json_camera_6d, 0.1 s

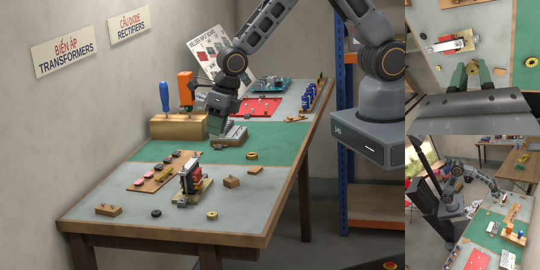R 35 -17 1517, -22 94 25, 35 -16 92, 26. Base. Camera 644, -10 -94 -33
{"arm": {"position": [0.035, -0.017, 1.517], "rotation": [-0.909, -0.295, 0.295, 0.351, -0.159, 0.923], "gripper": 0.026}, "base": [0.000, 0.000, 0.000]}

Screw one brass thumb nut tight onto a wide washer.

{"arm": {"position": [-0.001, -0.003, 1.503], "rotation": [-0.981, -0.112, 0.159, 0.185, -0.277, 0.943], "gripper": 0.018}, "base": [0.000, 0.000, 0.000]}
